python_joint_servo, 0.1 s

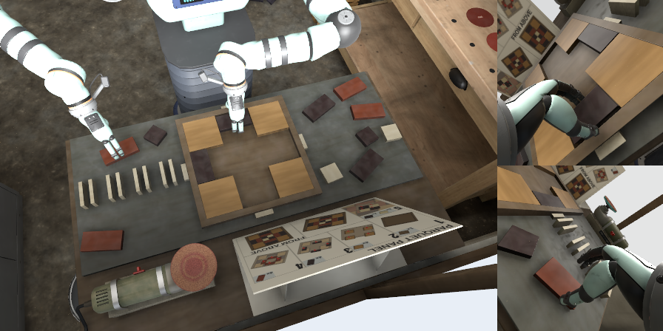R joints 25 105 -37 130 71 -40 55, 413 -350 69, 0 0 -100, 97 26 0, 65, tips 13 1 105, 20 78 105, 6 78 105. L joints 86 33 -81 113 91 -105 133, 410 -7 42, -25 1 -97, -97 0 25, 50, tips 13 -6 105, 20 -69 106, 5 -69 106. Torso joints 236. Base. Camera 913 -139 861, -39 15 -91, 29 96 3
right.servo_j([0.437, 1.824, -0.640, 2.260, 1.244, -0.697, 0.953])
right.gripper.move(0.065)
right.move_thumb(0.013, 0.001, 0.105)
right.move_index(0.020, 0.078, 0.105)
right.move_middle(0.006, 0.078, 0.105)
left.servo_j([1.508, 0.573, -1.406, 1.966, 1.592, -1.836, 2.321])
left.gripper.move(0.050)
left.move_thumb(0.013, -0.006, 0.105)
left.move_index(0.020, -0.069, 0.106)
left.move_middle(0.005, -0.069, 0.106)
torso.move(0.236)
base.move(0.000, 0.000, 0.000)

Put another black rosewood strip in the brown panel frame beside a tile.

right.servo_j([0.438, 1.821, -0.641, 2.259, 1.246, -0.701, 0.953])
right.gripper.move(0.064)
right.move_thumb(0.013, 0.000, 0.105)
right.move_index(0.020, 0.077, 0.105)
left.servo_j([1.518, 0.576, -1.415, 2.000, 1.602, -1.848, 2.359])
left.gripper.move(0.064)
left.move_thumb(0.013, 0.000, 0.105)
left.move_index(0.020, -0.078, 0.106)
left.move_middle(0.005, -0.078, 0.106)
